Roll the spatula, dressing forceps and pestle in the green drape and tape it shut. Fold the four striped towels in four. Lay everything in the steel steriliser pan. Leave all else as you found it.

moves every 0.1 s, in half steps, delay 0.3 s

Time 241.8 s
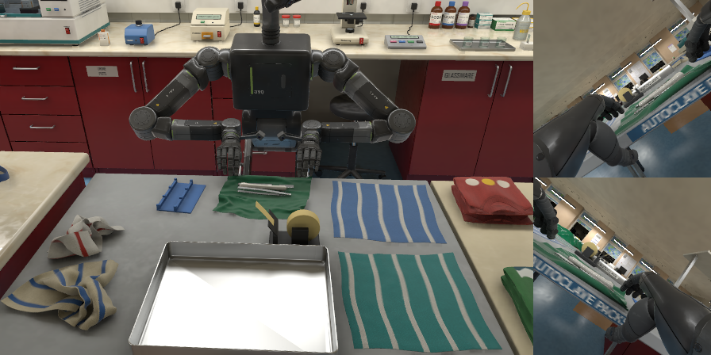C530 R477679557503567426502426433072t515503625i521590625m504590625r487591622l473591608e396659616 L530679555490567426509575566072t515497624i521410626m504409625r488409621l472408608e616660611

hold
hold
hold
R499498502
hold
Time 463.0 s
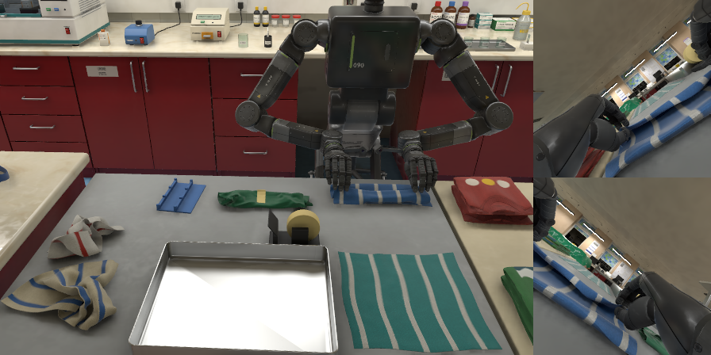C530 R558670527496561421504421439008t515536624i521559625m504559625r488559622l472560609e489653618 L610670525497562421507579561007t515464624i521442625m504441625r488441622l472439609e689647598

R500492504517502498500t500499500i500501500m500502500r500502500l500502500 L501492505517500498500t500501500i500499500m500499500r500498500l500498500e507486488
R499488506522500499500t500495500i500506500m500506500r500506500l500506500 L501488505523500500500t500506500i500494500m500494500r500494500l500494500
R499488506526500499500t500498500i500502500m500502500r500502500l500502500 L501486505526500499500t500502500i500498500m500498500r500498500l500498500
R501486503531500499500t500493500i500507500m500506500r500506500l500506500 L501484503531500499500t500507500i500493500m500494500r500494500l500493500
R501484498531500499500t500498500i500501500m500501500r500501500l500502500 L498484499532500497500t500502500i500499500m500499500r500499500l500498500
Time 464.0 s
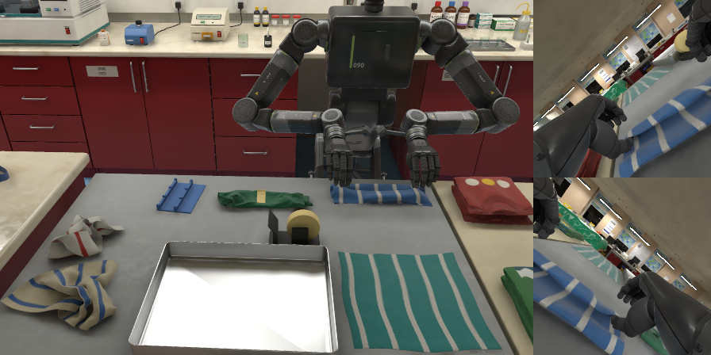C530 R558667529498584445503445416033t515523624i521571626m504571625r488571622l472574609e488649612 L610667527498584445508555583033t515477625i521429625m504429626r488429622l472427609e690641592

R500482493534500497500t500498500i500502500r500502500l500502500 L500480493533500498500t500502500i500498500r500499500l500498500
R500482493531500499500t500497500i500503500m500503500r500503500l500503500 L500482493529500498500t500503500i500497500m500497500r500497500l500497500e488472468
R501484494526500499500 L500484493526500499500m500498500r500499500l500499500
R501486494519500499500r500502500l500502500 L500486493519500499500t500502500i500498500r500498500l500498500
R500490496514500499500 L499490497514500499500
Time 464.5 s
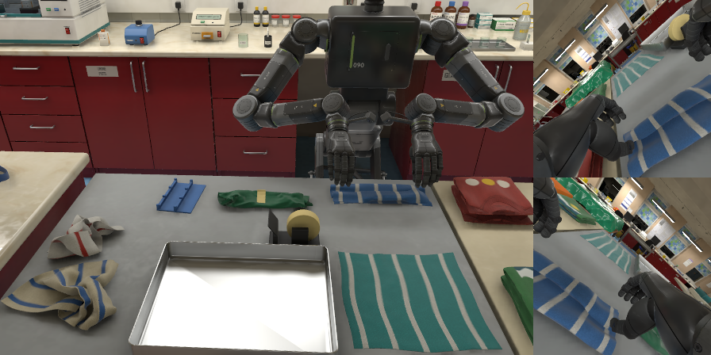C530 R558663528499596472503472404043t515518624i521576626m504576626r488576622l473578609e489643601 L610663526499596472509528596042t515482625i521425625m504424626r487424622l472422609e688635585

L500494500
hold
L499498502500500500500
hold
hold
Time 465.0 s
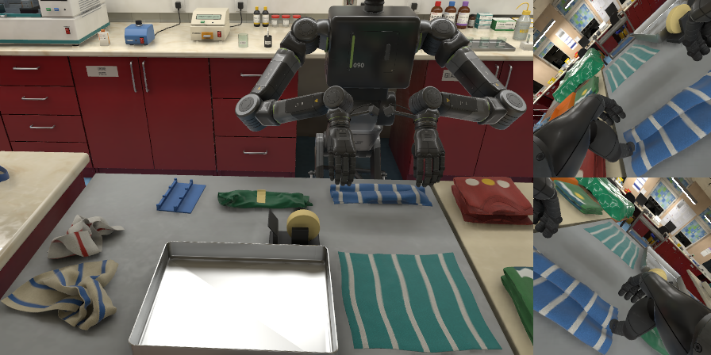C530 R558661527499599488503488401046t515516624i521578626m504578626r488578622l472580609e492640595 L610661525500599488509512599047t515484625i521422625m504423626r487422622l472420609e686631580

hold
hold
hold
R500498504
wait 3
R499502502 L502502501
R499506502502500501500 L502506501502500501500t500499500i500501500r500501500l500501500
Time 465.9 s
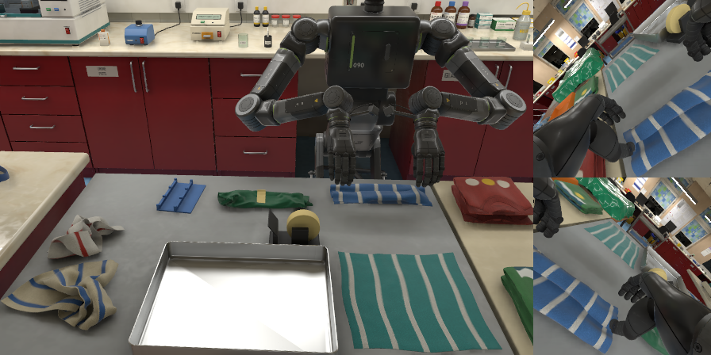C530 R558661527499599488503488401046t515516624i521578626m504578626r488578622l472580609e492640595 L609661525500599488509512599047t515484625i521422625m504423626r487422622l472419609e686631580

R501512503504500500500 L502512501504500500500
R501516503505500499500i500499500m500499500r500499500l500499500 L501518503504500500500t501498500m500501500
R501522503505500499500 L501524503504500500500t500499500
R501528503505500499500t500501500l500498500 L501528503505500499500t500499500r500501500l500501500
R501530503507500500500i500499500m500499500r500499500l500499500 L502528501507500500500i500501500
R501528503507500500500 L502528501507500500500i500501500m500501500r500501500l500501500
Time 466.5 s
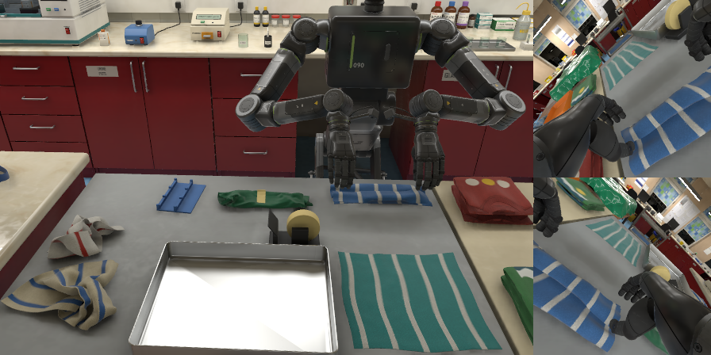C530 R558665528500600491503491400046t515516624i521577626m504577626r488578622l472580609e492641596 L610665525500600491509509599045t515483625i521423625m504423626r487423622l472420609e686633581

R501524503 L501526503506500501500i500501500
R501522503504500500500i500499500m500499500r500499500 L501522503504500500500
R501516503504500500500t500501500 L501514503
R501510503 L500510500502500501500
hold
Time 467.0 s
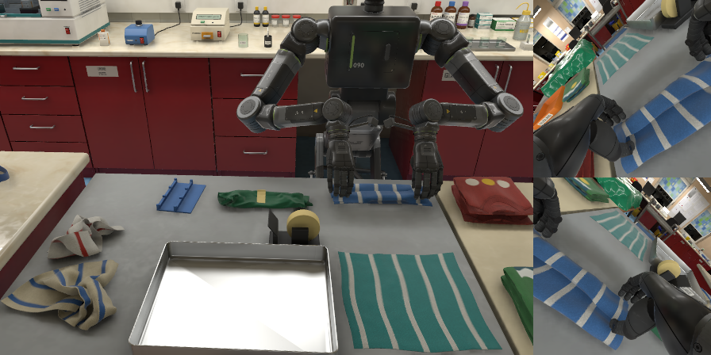C530 R558671528500600495503495400044t515517624i521576626m504576626r488577622l472579609e493642597 L610671525500600496509504599043t515482625i521424625m504424626r488424622l472421609e686634582

R499500502
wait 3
L501498503
R501496503
L500496504
hold
L501498503
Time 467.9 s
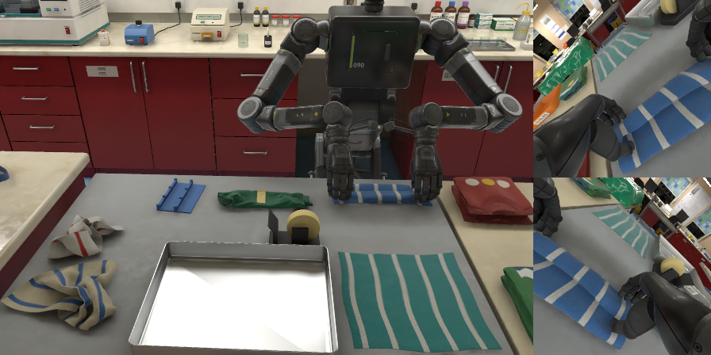C530 R558674528500600497503497400043t515518624i521575626m504575625r488576622l472579609e493643597 L610673525499600497509503600043t515482625i521424625m504424626r488424622l472421609e685635582

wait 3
R499500502 L499500502
R499504502 L499502502
R499506502 L499504502
R501506503 L501504503
R502504501
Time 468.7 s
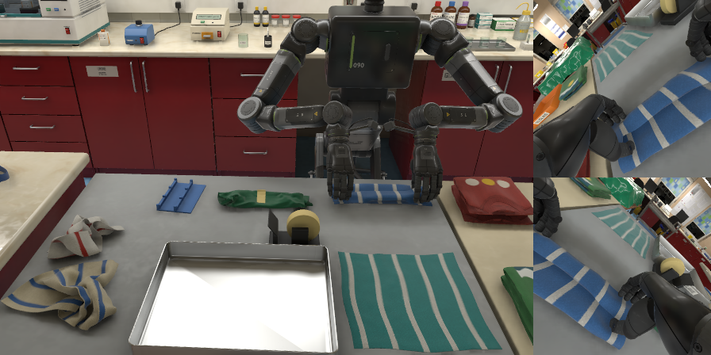C530 R558674528500600497503497400043t515518624i521575626m504575625r488576622l472579609e493643597 L610674525499600497509503600043t515482625i521424625m504424626r488424622l472421609e686635583

R501506503 L501502503
Rt501500500 L500504500
R499504502
Rm500501500
hold
hold
